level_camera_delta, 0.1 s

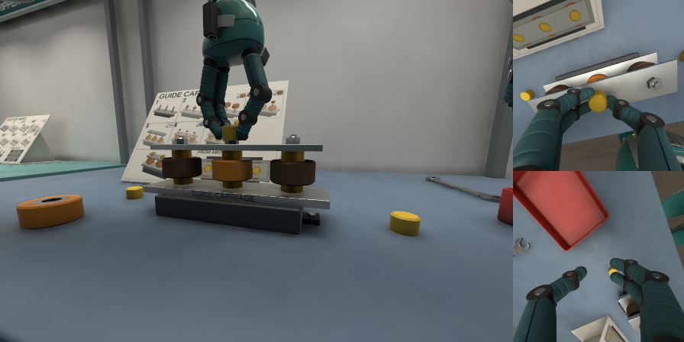R 255 -51 178, 1 100 0, -71 1 -70, 33, tips 0 -26 146, 12 24 147, -12 25 147. L -33 -23 263, -2 100 3, 81 3 -59, 15, tips 0 18 145, 12 -14 146, -12 -15 146. Base. Camera 100, 0 14 99, 100 0 0

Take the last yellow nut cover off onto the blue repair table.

R500500500500500500501t500499499i500500500m500500500 L500493500500500500486t500476488i500517492m500518492 B500500500
